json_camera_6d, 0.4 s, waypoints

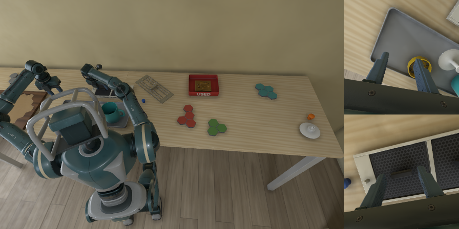R -482 -187 1278, 6 35 93, 99 6 -9, 57. L -682 -121 1104, 5 56 83, 99 -15 4, 46. Base. Camera 954, -5 -58 -81
{"right": {"position": [-0.482, -0.187, 1.278], "rotation": [0.088, -0.935, 0.344, 0.994, 0.060, -0.089], "gripper": 0.057}, "left": {"position": [-0.682, -0.121, 1.104], "rotation": [-0.144, -0.818, 0.557, 0.988, -0.145, 0.043], "gripper": 0.046}, "base": [0.000, 0.000, 0.000]}

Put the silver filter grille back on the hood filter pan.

{"right": {"position": [-0.415, -0.210, 1.252], "rotation": [0.223, -0.903, 0.366, 0.972, 0.175, -0.159], "gripper": 0.034}, "left": {"position": [-0.650, -0.167, 1.173], "rotation": [-0.030, -0.827, 0.561, 0.998, -0.053, -0.026], "gripper": 0.046}, "base": [0.000, 0.000, 0.000]}
